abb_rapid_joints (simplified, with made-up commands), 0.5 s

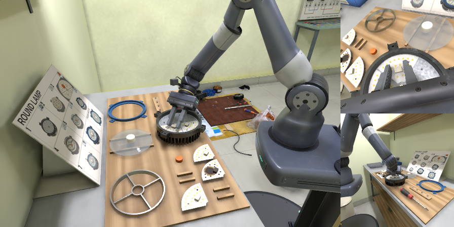R joints 22 42 102 -118 -57 -135, 491 5 67, 28 69 -67, 92 -38 -1, 29. Torso joints 501. Camera 384 696 545, 15 -84 -52, -99 -16 -2
MoveAbsJ [22.0,42.3,101.6,-117.6,-57.2,-135.1], v10, fine, tool0;
g_MoveTo 28.9;
Set_torso [500.9];

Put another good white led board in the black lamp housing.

MoveAbsJ [17.1,37.4,103.1,-115.4,-56.8,-131.6], v100, fine, tool0;
